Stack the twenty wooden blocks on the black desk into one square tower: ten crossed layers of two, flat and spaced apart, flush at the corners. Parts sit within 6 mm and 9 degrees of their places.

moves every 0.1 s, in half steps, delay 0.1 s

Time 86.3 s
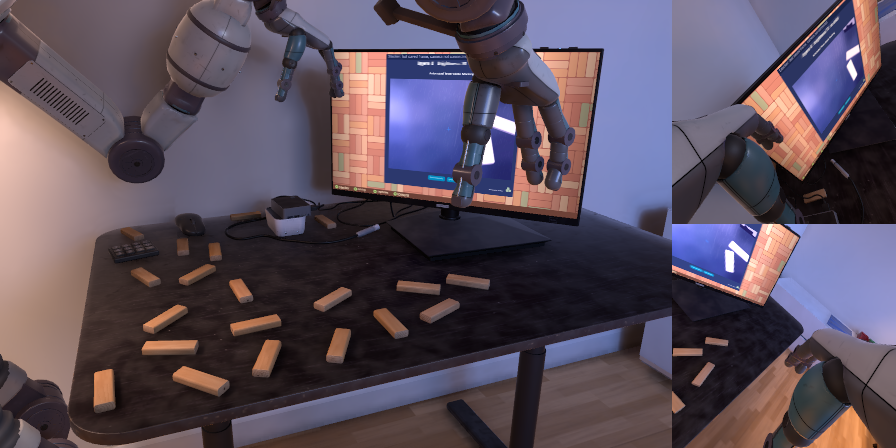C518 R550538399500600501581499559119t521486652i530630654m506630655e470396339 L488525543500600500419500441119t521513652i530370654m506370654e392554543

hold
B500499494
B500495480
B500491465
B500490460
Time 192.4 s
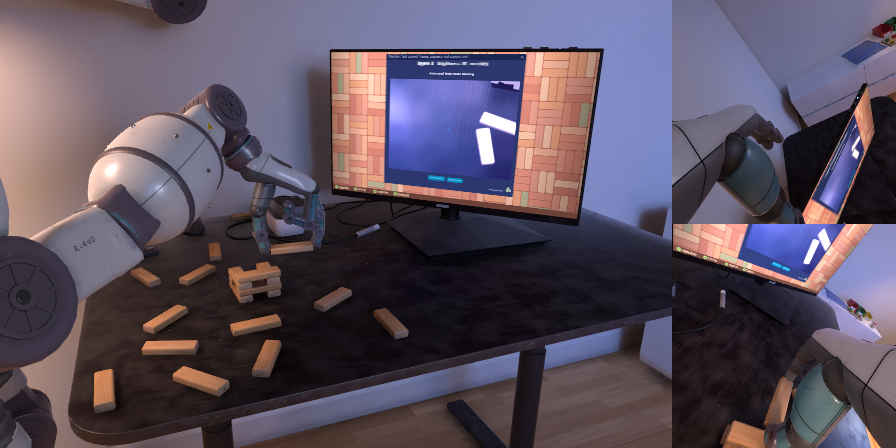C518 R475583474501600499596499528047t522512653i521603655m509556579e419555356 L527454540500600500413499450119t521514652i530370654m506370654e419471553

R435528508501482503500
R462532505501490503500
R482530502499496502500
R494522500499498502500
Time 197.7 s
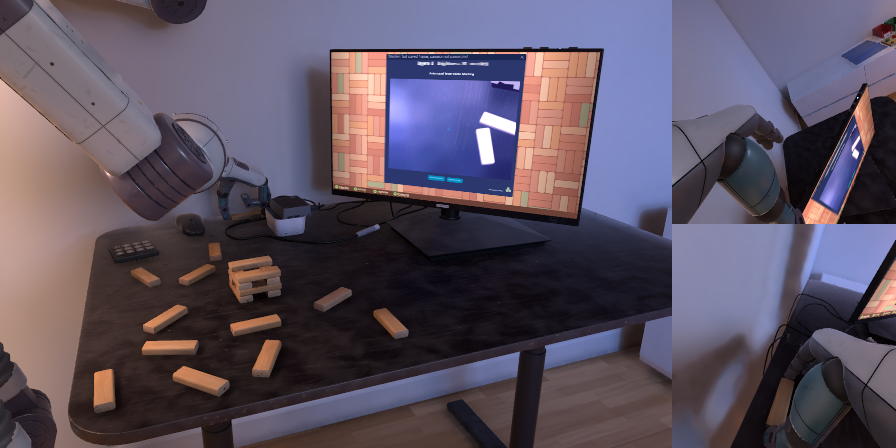C518 R444599574489594531595500532048t521511653i521604655m509555593e439540432 L527455539500600500413499450119t521514652i530370654m506370654e419471553

Rt500503500i500496500m500500498
Rt500502500m500500496
Rt500504500i501495500
R500500500m500500496
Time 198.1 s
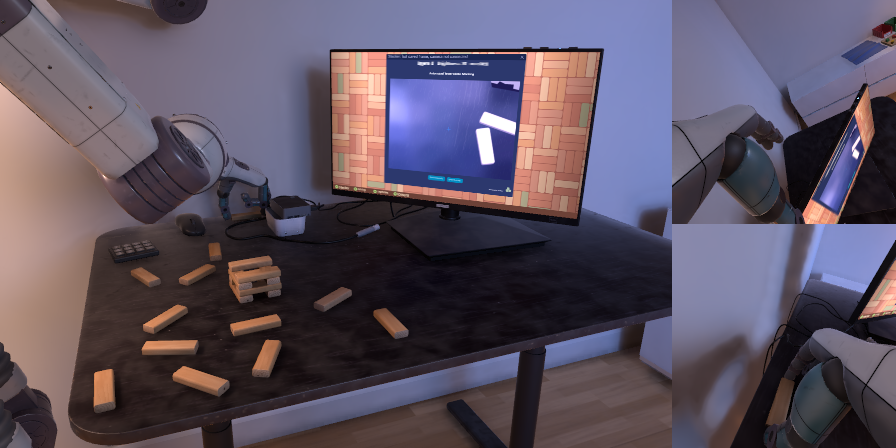C518 R444599574489595531595500532047t521512653i521604655m509555590e438541432 L527455540499600500413499450119t521514652i530370654m506370654e419472553

Rt500506500i501493500m500500497
R502502501t500510500i501490500m500500496e509494503
Rm500500496e514490503
Rt501512500i501490500m500500496
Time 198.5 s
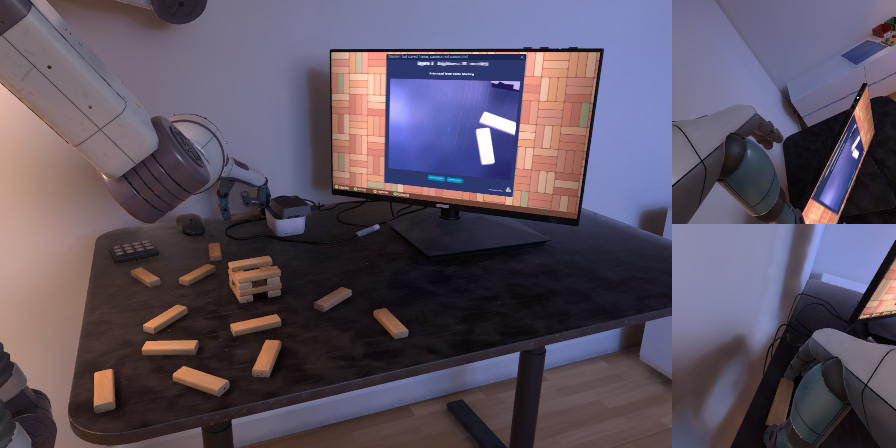C518 R444599574490594531595500532047t521512653i522602655m509555585e440540432 L527455540499600500413499450119t521514652i530370654m506370654e419472553

Rt500511500m500500496
Rm500500496
hold
R500498500
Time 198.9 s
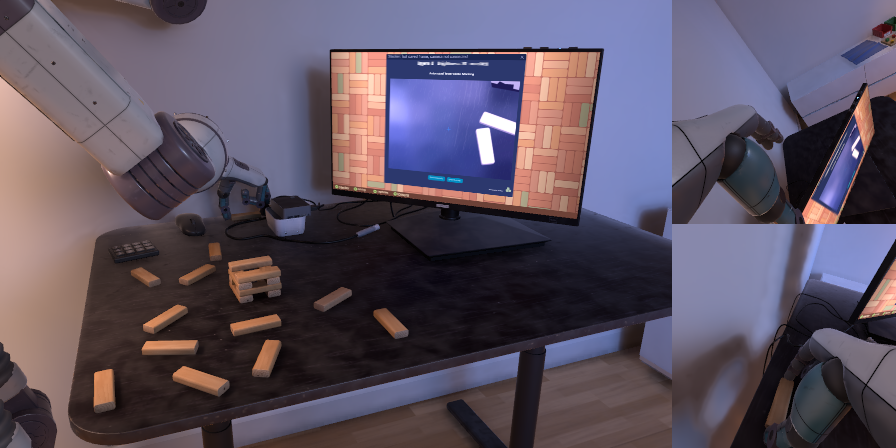C518 R444599574489594531595500532046t521512653i522603655m509555580e440539432 L527455540499600500413499450119t521514652i530370654m506370654e419472553

R500488500m500501499
R501470496500498500500
R503448480500490500500
R504434459498480499500e556486452
